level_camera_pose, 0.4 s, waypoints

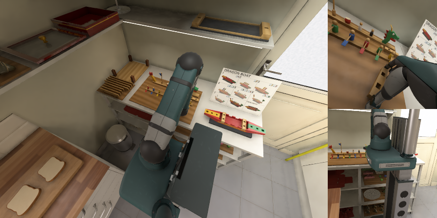R 152 822 541, -14 98 11, 66 1 75, 72, tips 15 -12 123, 15 106 124, 7 43 75. Base. Head -65 55. Camera 1671, 0 82 57, 100 0 0
R538706385486598511566501575072t500500500i500500500m500500500 B500500500 E500500

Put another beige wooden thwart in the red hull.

R538706385486598511566501575060t500510502i500495502
